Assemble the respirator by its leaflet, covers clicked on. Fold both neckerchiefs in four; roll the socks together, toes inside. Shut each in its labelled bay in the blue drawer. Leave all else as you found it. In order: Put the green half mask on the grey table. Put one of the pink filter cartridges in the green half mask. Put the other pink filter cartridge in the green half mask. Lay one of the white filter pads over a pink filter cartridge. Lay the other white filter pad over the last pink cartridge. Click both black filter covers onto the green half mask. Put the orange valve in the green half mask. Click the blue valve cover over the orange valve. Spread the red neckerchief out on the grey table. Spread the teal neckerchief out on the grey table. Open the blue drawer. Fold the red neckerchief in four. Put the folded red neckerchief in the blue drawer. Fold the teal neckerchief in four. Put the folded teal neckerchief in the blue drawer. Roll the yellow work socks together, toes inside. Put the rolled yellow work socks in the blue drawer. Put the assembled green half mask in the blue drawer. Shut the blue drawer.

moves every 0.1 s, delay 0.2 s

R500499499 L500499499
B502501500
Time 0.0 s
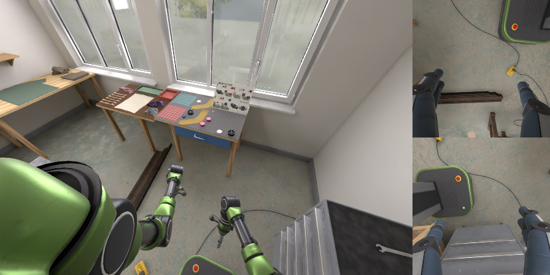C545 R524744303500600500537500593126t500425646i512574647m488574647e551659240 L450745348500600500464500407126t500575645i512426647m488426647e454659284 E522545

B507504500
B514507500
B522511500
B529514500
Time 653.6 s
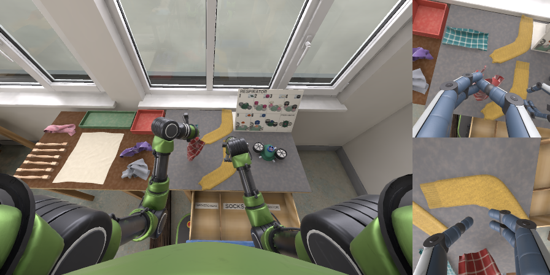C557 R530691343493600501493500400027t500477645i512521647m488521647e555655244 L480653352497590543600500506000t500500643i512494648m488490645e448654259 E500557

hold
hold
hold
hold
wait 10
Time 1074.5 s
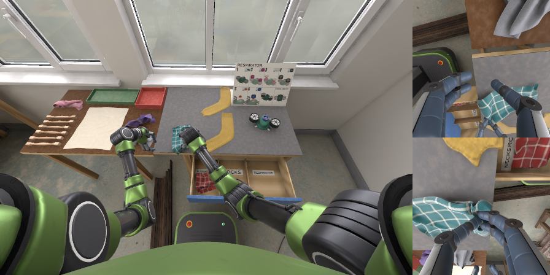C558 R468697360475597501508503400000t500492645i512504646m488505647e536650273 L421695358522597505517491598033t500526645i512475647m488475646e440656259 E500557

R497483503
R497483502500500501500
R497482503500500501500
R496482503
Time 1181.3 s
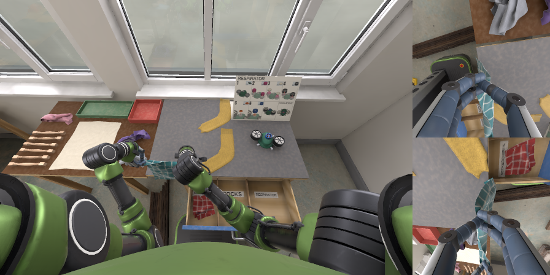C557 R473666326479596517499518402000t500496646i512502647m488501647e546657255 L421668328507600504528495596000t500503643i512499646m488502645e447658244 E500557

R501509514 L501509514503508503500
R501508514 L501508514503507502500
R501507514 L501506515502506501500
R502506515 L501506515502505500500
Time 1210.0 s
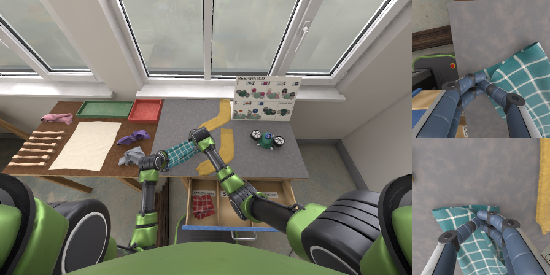C557 R483706369495600498539500408000t500496646i512502647m488501647e537652279 L441707335500600500515500599000t500502643i512499646m488502645e446656232 E500557

R501499498t500523486i500483490m500484491 L500500497t500484490i500515491m500513492
R502498497t500506494i500498496m500499496 L500498496t500499498i500500497m500498498
R502497496t500486499i500516499m500517500 L500496495t500517502i500483500m500480501
R503497496t500479500i500520500m500523500 L499495496t500523503i500479500m500476501
R502497496t500476501i500524501m500523501 L500496496t500526504i500476501m500477502
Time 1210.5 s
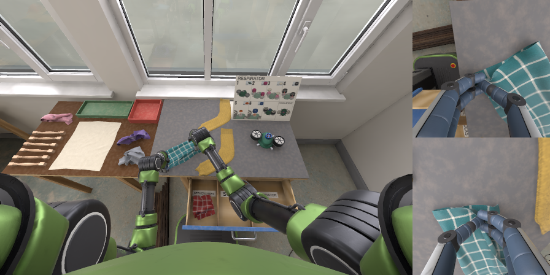C557 R484706368496600498539500408001t500490644i512508645m488508645e537652278 L441707334500600500515500599000t500509643i512491645m488493645e446656231 E500557

R502497496t500487501i500514501m500513501 L500497496t500513502i500487501m500487501
R502498496t500496500i500506500m500505500 L500499496t500504500i500495500
R502499496i500501500 L500499496t500499500
R502500496t500501500i500499500 L500500496i500501500
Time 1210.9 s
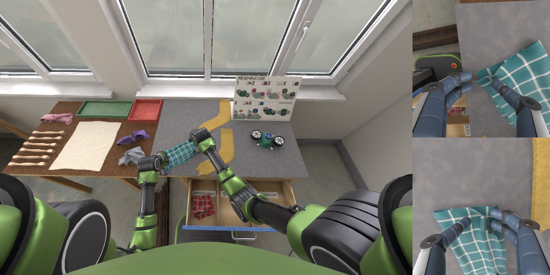C557 R484705367496600498539500408035t500473645i512525646m488525646e538652277 L441706333500600500515500599034t500527646i512475646m488476647e446656230 E500557

R502500496 L500499496
R502499496 L500499496
R501499496 L500499496
R501499497
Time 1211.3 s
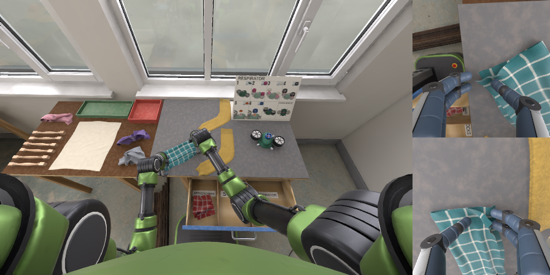C557 R485705365496600498539500408034t500474645i512525646m488525646e539653276 L440706332500600500515500599033t500526646i512476646m488476647e446656229 E500557

hold
hold
hold
R501494499t500497500i500503500m500503500 L500496499t500503500i500497500m500497500
R502487498 L500493499
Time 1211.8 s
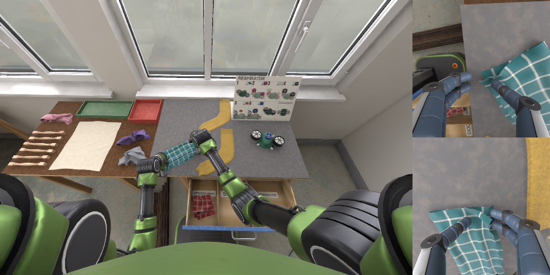C557 R485705365496600498539500408034t500474645i512525646m488525646e539653276 L440706331500600500515500599033t500526646i512476646m488476647e446655228 E500557

R502480497500502500500 L500489499i500497500
R502477497500505501500 L501486499
R502479498500508501500 L500484500500502500500
R502483499500510502500 L499483502500503500500
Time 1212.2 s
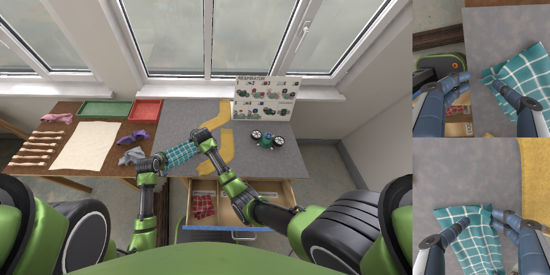C557 R485700364495600498537500407039t500471645i512527647m488528646e539653275 L440703331500600500515500599039t500529646i512473646m488473647e446655228 E500557

R501488499500511502500 L499484503500504500500
R500491499499512502500 L499484504500505499500
R500492499499512502500 L498485504500506500500
R500492499500512502500 L498487503500506500500
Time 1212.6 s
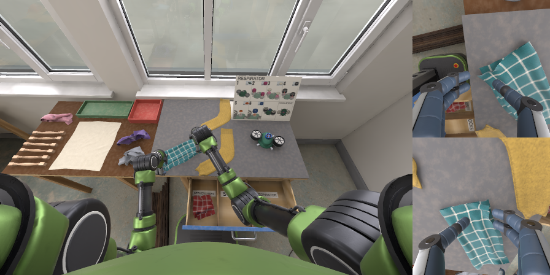C557 R486695364493600499526501403040t500471645i512528647m488528646e539653275 L440698332500600500519500598039t500529646i512472646m488473647e447656230 E500557

R500492499500512502500 L498489503500506500500
R500493499500512502500 L498490504500506500500
R501492500500511502500 L498491504500506500500
R501492500500511502500 L498491504500506500500
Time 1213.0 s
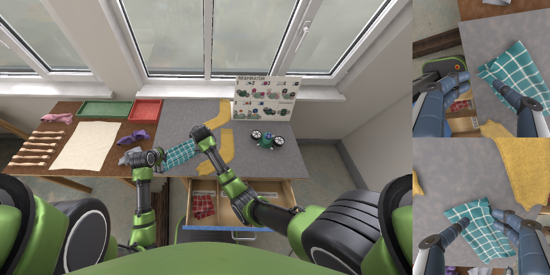C557 R485693364490599500510501400040t500471645i512528647m488528646e538653275 L439694334500600500527500596039t500529646i512472646m488473647e447656233 E500557

R500492500500511502500 L498491504500506500500
R500493499499512502500 L499490504500506500500
R500493499499511502500 L499491503500506500500
R501494499500510501500 L499492503500505500500
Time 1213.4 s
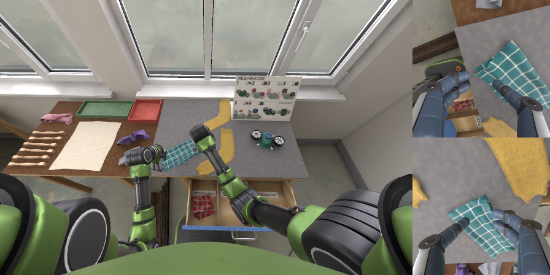C557 R485691365488599501498500400040t500471645i512528647m488528646e538653275 L438691335500600500533500594039t500529646i512472646m488473647e447657236 E500557

R501495499500508501500 L499494502500504500500
R501496499500506501500 L499495502
R500497499
hold
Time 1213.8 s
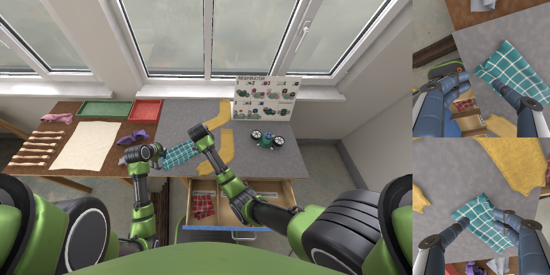C557 R486689364486599502488500401040t500471645i512528647m488528646e537653276 L438689337500600500538500593039t500529646i512472646m488473647e446657239 E500557

hold
hold
R500500499500503500500t500502500i500498500m500499500 L504499505499503499500t500497499i500501500m500502500
R500500498500506501500t500508498i500493499m500494499 L507499511499506499500t500493498i500504499m500505499
R499501498500510501500t500503500i500497500m500498500 L510499519498510499500t500498500i500501500m500502500
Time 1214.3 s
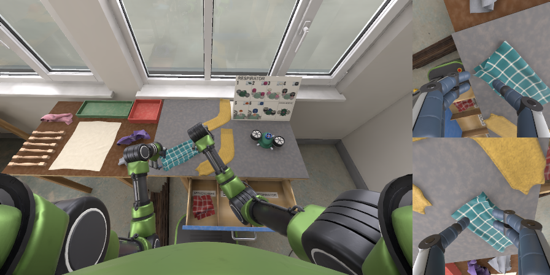C557 R485689364486599502486500401039t500471645i512527647m488528646e537653276 L438689337500600500539500592039t500528646i512472646m488473647e446657240 E500557

R498502497499512502500t500509497i500492498m500492498 L512499524498512499500i500501500
R497502497499514502500t500497501i500502500m500501500 L514499528497514498500t500503501m500499500
R497503496499515502500m500502501 L515499530497515498500m500499500
R498503496499516502500i500505501 L515499531498515498500t500501500
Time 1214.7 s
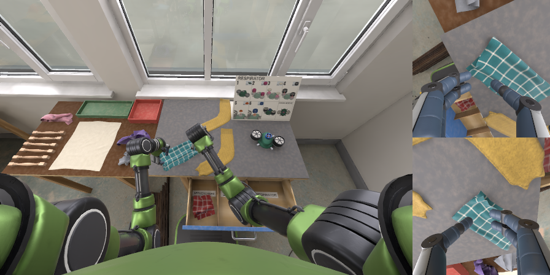C557 R484689364484599503473499404026t500478644i512521645m488522645e536652276 L441689345502600497550502586034t500526645i512474646m488475647e444658249 E500557

R498503496499516502500 L516499531498515498500
R497502496500515503500 L516499531498515497500
R497502496500515502500 L517499531497516497500
R497503496499515502500 L518501531497516498500
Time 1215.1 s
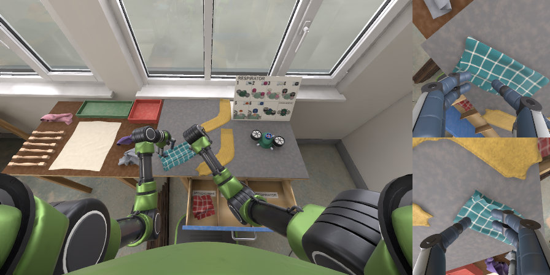C557 R483690363483598505456497410035t500473645i512526646m488526647e535652276 L447689355503600493565503576035t500527645i512474646m488474646e443657263 E500557

R498503497499516502500 L521503531498515499500
R497504497499516502500 L526508529498514499500
R497505497499516502500 L530512527498513499500
R496508498499516502500 L533516525499513500500
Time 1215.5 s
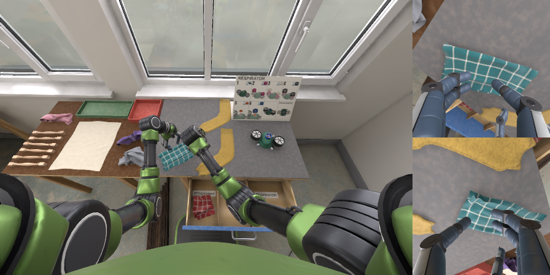C557 R482692362481598508440495420035t500473645i512526646m488526647e534652276 L453690366503599489578505563035t500527645i512474646m488474646e443654277 E500557

R495512499500516502500 L534517523499512500500
R494514501500514501500 L532517520499511500500
R495515501500513501500 L528515518500509500500
R495512501499510501500 L523512514500507500500
